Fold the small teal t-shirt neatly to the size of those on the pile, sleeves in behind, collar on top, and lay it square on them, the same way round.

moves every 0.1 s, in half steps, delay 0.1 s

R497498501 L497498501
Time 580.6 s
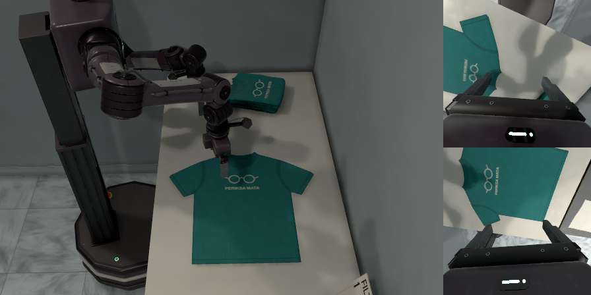C548 R494779486500600500528500404110e440676447 L473798575500600500472500596110e397774615

B500497498
B499490494
B498481488
B497471482
B495463477
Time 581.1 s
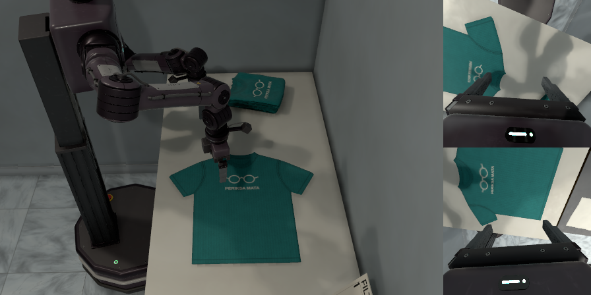C548 R493779479500600500525500403110e439676442 L474798568500600500474500597110e399774610

B494457473
B494452470
B494450469
B494450468
B494451469
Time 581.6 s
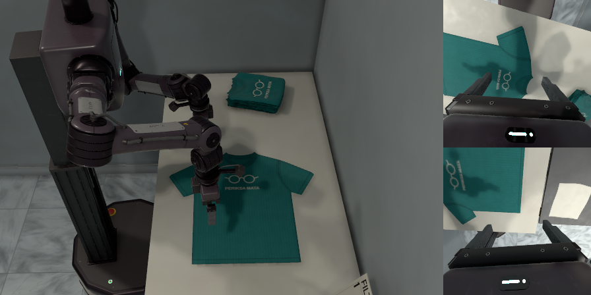C548 R485779435500600500513500401110e426676406 L478798527500600500486500599110e409774577

B494454471
B494459474
R495496504 B496465478
B497473483
B498482489
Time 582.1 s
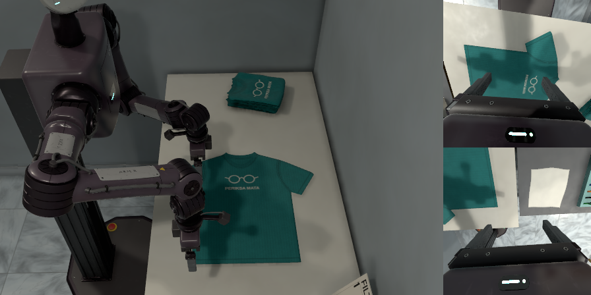C548 R476779406500600500504500400110e416676384 L477798498500600500495500600110e412774557

B499491495
hold
hold
hold
hold
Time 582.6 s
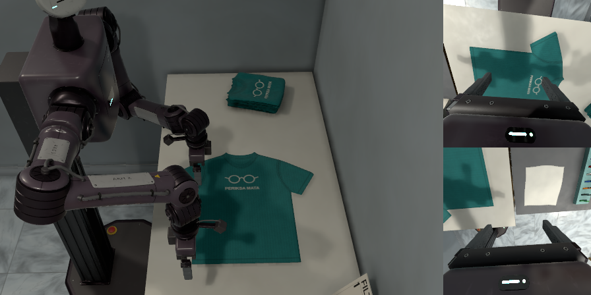C548 R475779403500600500503500400110e413676378 L477798495500600500497500600110e413774551

hold
hold
hold
hold
hold
